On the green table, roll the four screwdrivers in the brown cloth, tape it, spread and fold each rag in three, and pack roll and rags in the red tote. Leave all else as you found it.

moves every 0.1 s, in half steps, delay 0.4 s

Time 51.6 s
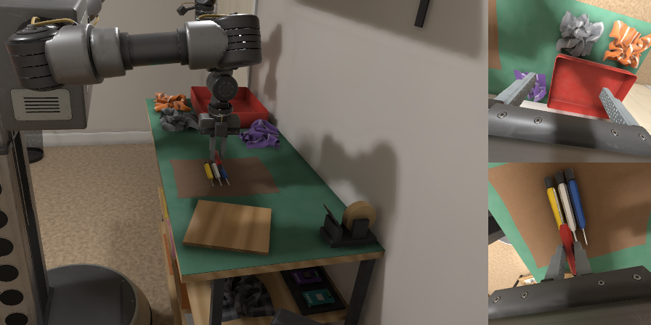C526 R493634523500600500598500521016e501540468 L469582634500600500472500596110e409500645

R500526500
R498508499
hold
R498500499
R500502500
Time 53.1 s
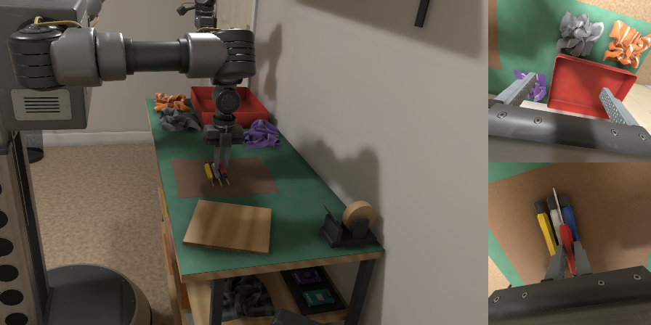C526 R496646532500600500597500525016e499549477 L469582634500600500472500596110e409500645

hold
R500500500500500500510
hold
hold
hold
hold
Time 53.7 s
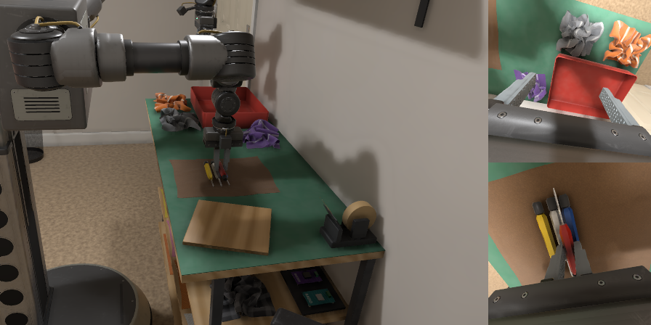C526 R496648532500600500597500525016e499551478 L469582634500600500472500596110e409500645

hold
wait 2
R498480499500500500506
R498460499500500500513
R490450499
R482448500500500500511e497458497
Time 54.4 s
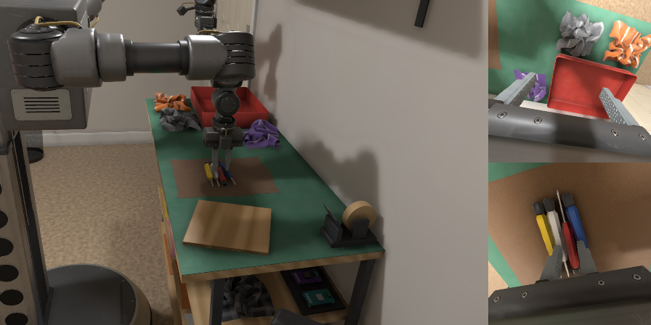C526 R496648532500600500597500525026e499551478 L469582634500600500472500596110e409500645

R469444500
R462444502
R473466501
R488488498
hold
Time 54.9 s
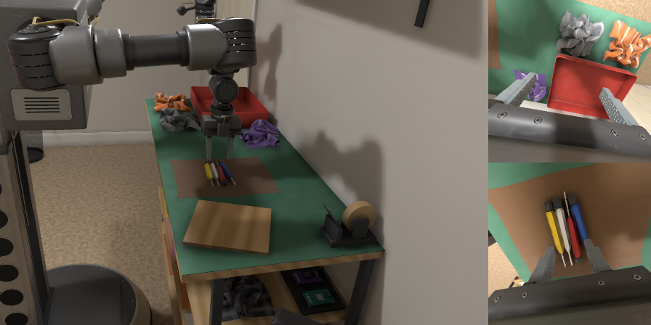C526 R493637532500600500597500525050e499544476 L469582634500600500472500596110e409501645

hold
hold
R499500502 L499498502
L495496506
R500500500 L491494514501500498500
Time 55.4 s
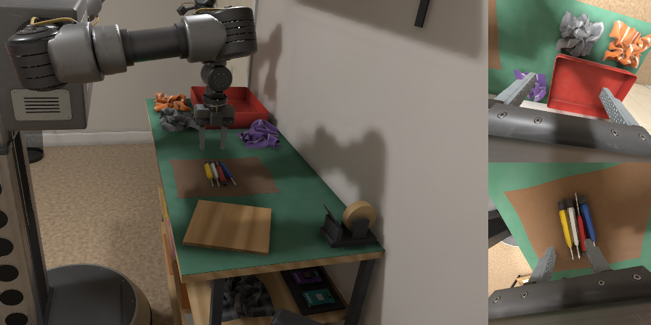C526 R488631532500600500597500525050e498538476 L470582634500600500472500596110e409501645

L486494522
L481492531501500496500
L476488537500498494500e460496513
L469488542500498494500e453494512
L464488546500500494500e447496516
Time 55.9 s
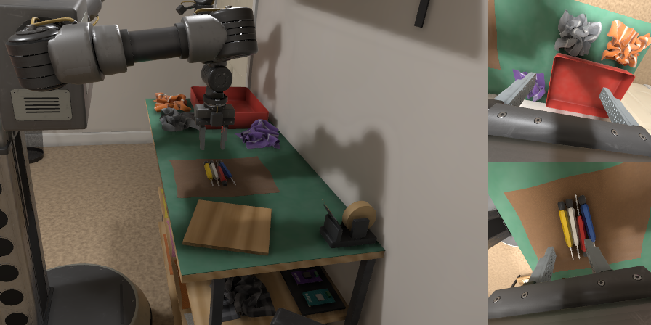C526 R488631532500600500597500525050e498538477 L468581636501600500472500596110e408500646

L460490547501500493500e441500521
L455494551501500493500e437506522
L449498551498502493500e432512521
L445504550496504492500e425518523
L444508544496504492500e425524523
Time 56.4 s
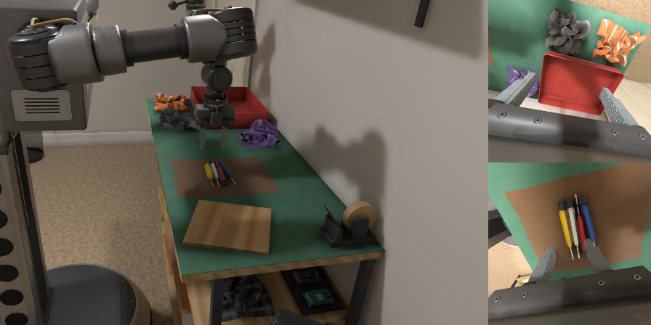C526 R488631532500600500597500525050e498538476 L461578647506600500472502596110e397500650

L442516540495504490500e424532525
L443526533492508491500e422540524
L448534524491510489500e425550523
L454544514489512488500e431560523
L462550502488516487500e437570522
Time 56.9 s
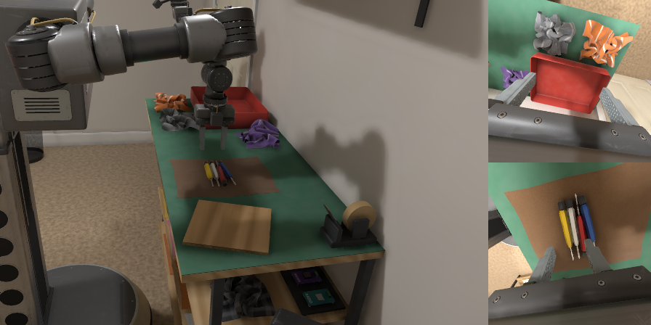C526 R488631532500600500597500525050e498538476 L447579659514599497475506597110e378504656

L472556490488520487500e448576521
L482564475487524484500e456586521
L497566461486528483500e468594520
L511566447486532480500
L526564433486534480500e503600515
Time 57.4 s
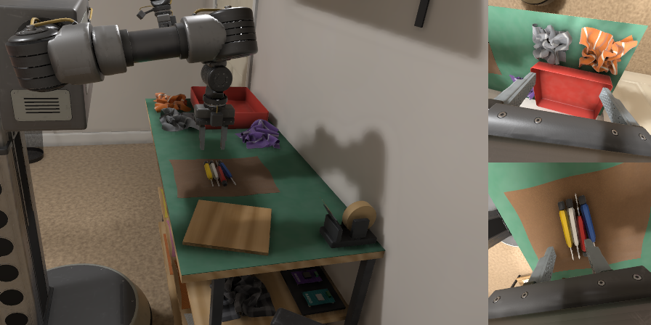C526 R488631532500600500597500525050e498538476 L434590663524596485488519597110e358519662

L538558417485538477500e521600512
L549552405487544476500e533598510
L558540394489548473500e553592508
L565530382492550472500e568586503
L566518375496552471500e584572500
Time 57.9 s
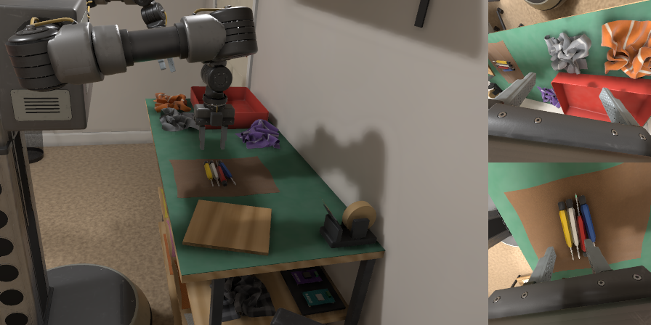C526 R488631532500600500597500525050e498538476 L437608650533587464520531593110e352544667

L563506373497556469500e592552497
L559498369500558469500e601540491
L551488368503560469500e611524486
L543482366507562467500e615508482
L533480374510560467500e617494476
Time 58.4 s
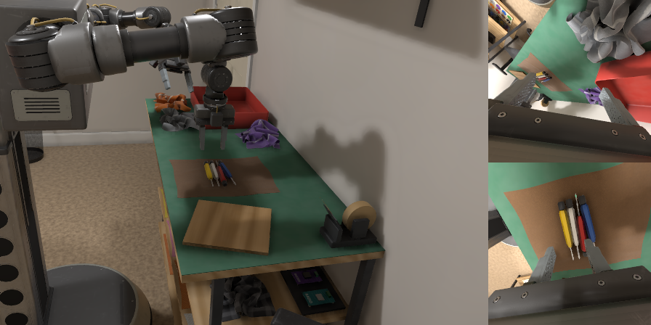C526 R488631532500600500597500525050e498538476 L453616620532575443566525570110e368567669

L523478383513560469500e617480470
L514478391516562469500e613466465
L505480402519560469500e609448461
L499484415522558471500e596438458
L493488431523556473500e588432454
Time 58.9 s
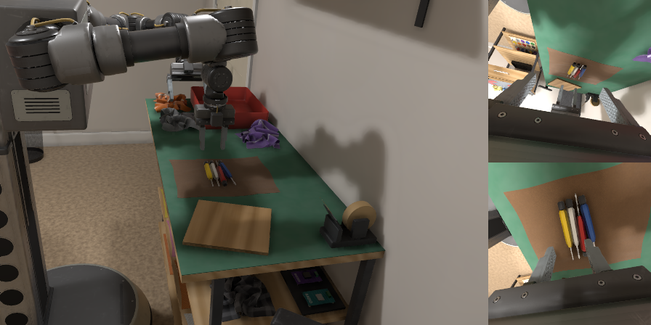C526 R488631532500600500597500525050e498538476 L465613585518572433597498523110e397572665

L490492444525554474500e578422451
L488496456526552475500e570414449
L489498470529548478500e562416445
L490500484530546480500e552418442
L492500494528542482500e539418444
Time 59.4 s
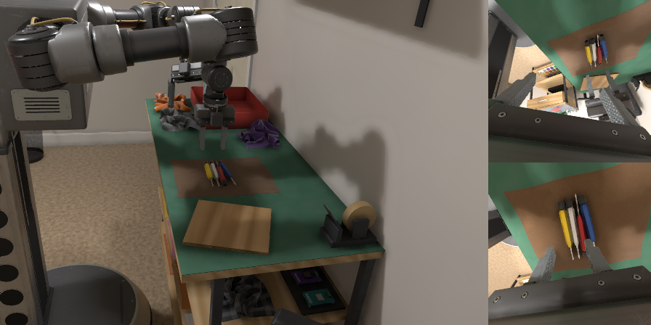C526 R488631532500600500597500525050e498538476 L465609562503582442590473467110e425559654

L493500502527538484500e530420446
L495500509529534485500e524422447
L498498514527530486500e517424446
L500498518526528488500e511434449
L500496521525524489500e507442454
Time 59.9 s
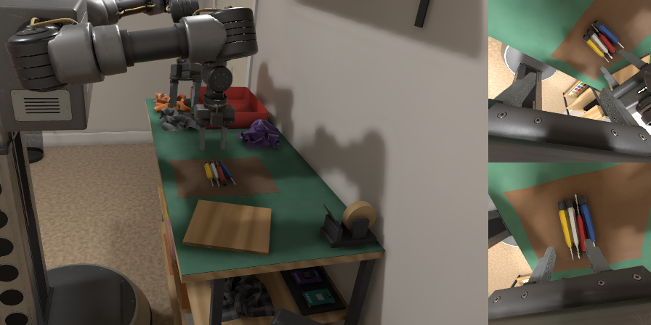C526 R488631532500600500597500525050e498538476 L463609557500594465561473426110e440537640

L501496524522520492500e503448456
L502494523521518494500e501452462
L503494521518516494500e500462466
L503496518514512496500e499470473
L502496513511508496500e500476479
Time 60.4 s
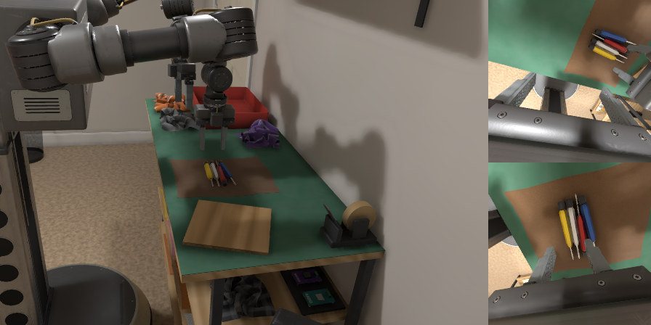C526 R488631532500600500597500525050e498538476 L462608561505599488537487408110e445518626

L502496510508506496500e500482484
Le498490490
L500500503
L499500502
hold
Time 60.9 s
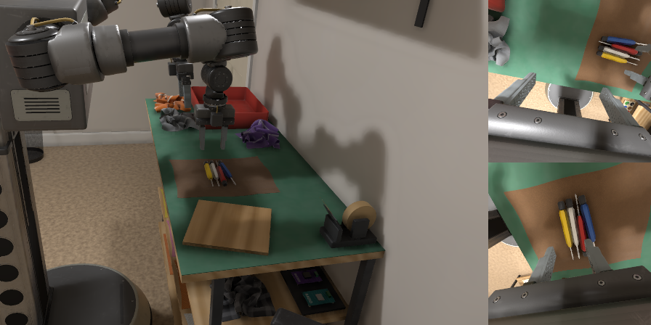C526 R488631532500600500597500525050e498538476 L463607566508600501526499403110e445509618

hold
R493502489501516498500 L498510493501500498494
R488504480504532498497 L498522487501500498487
R488506474505538497500e508502472 L497526485501500498500
R486506473505540497500e504486477 L499526483500500497492
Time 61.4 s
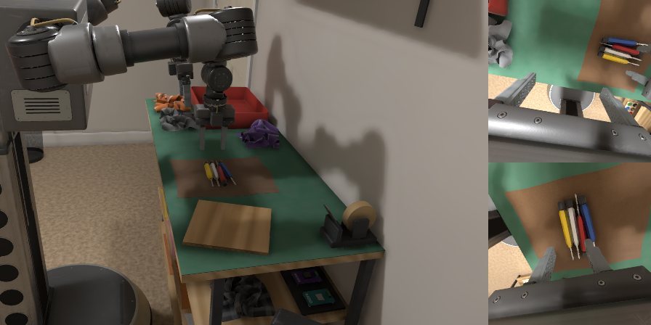C526 R488631532500600500597500525050e498538476 L463607567509600502525500403110e444507617

R486506473505538497500e504486477 L497526485501500496500
R485506474504538498500e504498480 L494528485501500496494
R485506474504538498500 L497526485
R486506473504538498500 L497526485501500498493
R486506473505538497497 L497526485500500497500
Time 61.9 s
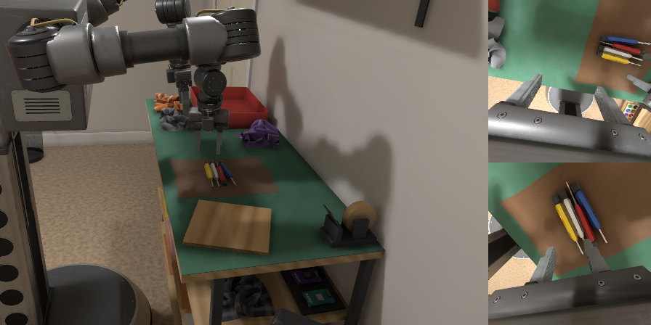C526 R485632526503600504600497496047e500538472 L463613563511599503525500403091e448510614

R488506474505538497500 L497526485500500497494
R488506474504538498500 L496526486501500496500
R485506474504538498500 L497526485501500496494
R486508473504538495500 L497526485
R486508473504540495500 L497526485501500498493
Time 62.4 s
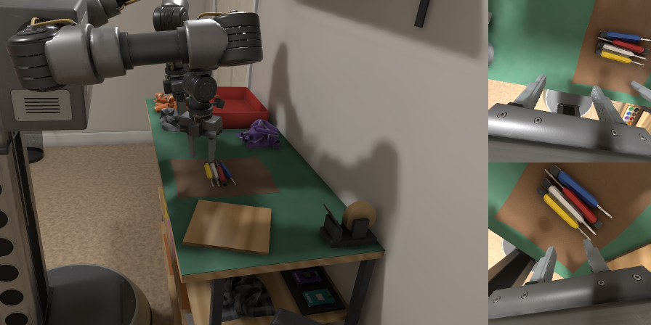C526 R482633520507600506594496465047e501539466 L462619560513599503525500403078e454516608

R486506473504540498500 L497526485501500496500
R486506473504538498497e499488502 L496526486501500496494
R486506473504538498500e496484507 L496526486
R487504476505538497500 L497526485500500497493
R486506473505538497500 L497526485500500497500
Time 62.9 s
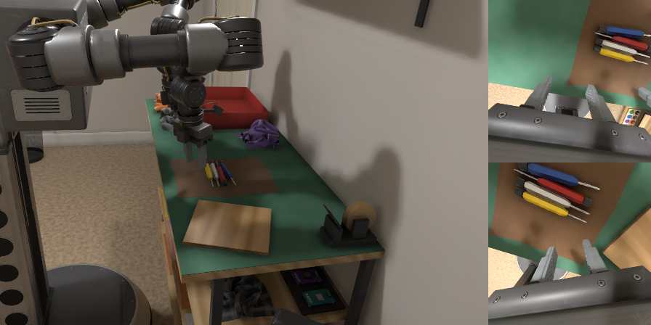C526 R478635512513599508573496431044e502541463 L461627555516599504525500403059e458522602

R486506473504538498500e496492515 L497526485500500497494
R486506473504538498500e496486517 L497524485501500496500
R487504476503536497500 L498524487
R490504484501522498500 L498514493
R497502495501508498500
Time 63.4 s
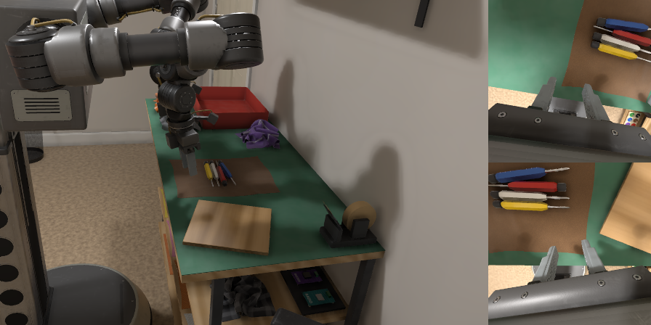C526 R475637506517598507547498412041e501540464 L461633552518598504525500403046e462528595

L500500500
R500500500
R500502500499500502497 L498504499
R496520499498500512500 L495520496498500509500e502516507
R492538501496500520500 L492538494496500520496e503534521
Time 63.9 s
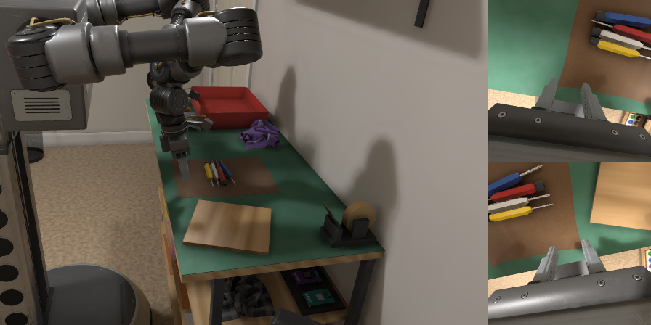C526 R473638501520598506525500403041e500538467 L460638549520598505525500403040e464533590

R492548501495500525497 L492546491494500526500e502546528
R492546501495500525500 L491546492492500525500
R493534499496500517500 L491536495494500516500
R496524499498500509500 L493526496498500509500
R497518500 L497518497
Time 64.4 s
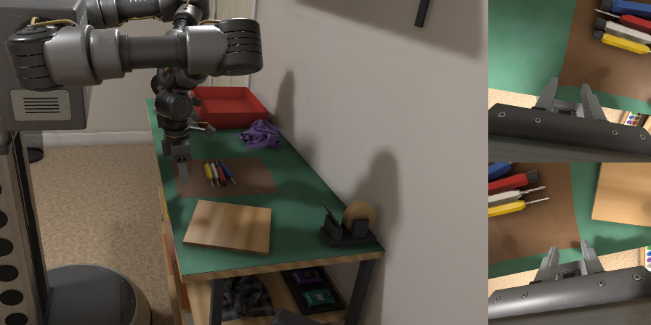C526 R472642501513599504525500403038e502543464 L459642548514599504525500403040e465536592

R500516500 L500514500
R500514500 L502514501
R500512500 L500512500
L500506500
L500506500
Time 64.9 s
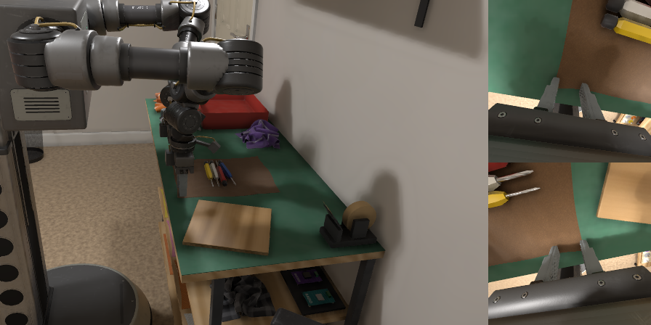C526 R470651501500600500525500403036e503552459 L458651547500600500525500403036e465546596

hold
hold
R499504502500500500493 L500504497500500500494
R499504504500500500490 L501504496500500500490
R498504506 L501504493
R498504506500500500492 L501504496500500500494
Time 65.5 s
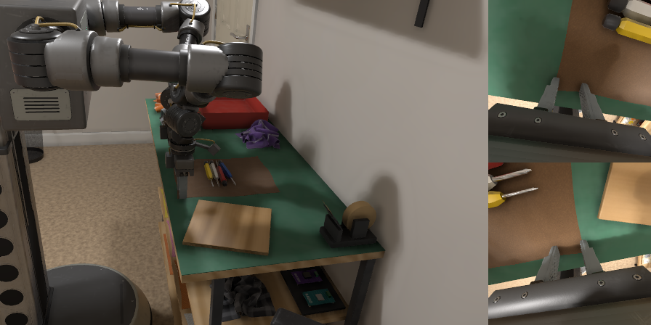C526 R470653500500600500525500403036e503553459 L458653547500600500525500403036e465547596

R498504506 L501504496
R498504506502500501497 L501504496500500500495
R499504507 L502504494
R499504507500500500494 L502504494500500500495
R498504509 L502504491
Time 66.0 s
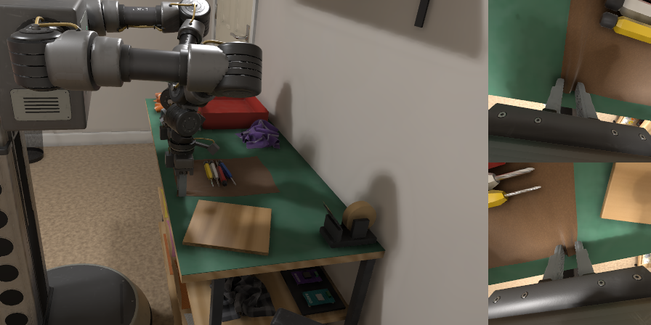C526 R470653501501600500525500403020e503553460 L458653546500600500525500403021e465547595

R498504506500500500497 L502504494499500502497
R498504506 L501504493
R498504506502500501497 L502504494500500500497
R498504509 L502504491
R499504507500500500505 L502504491
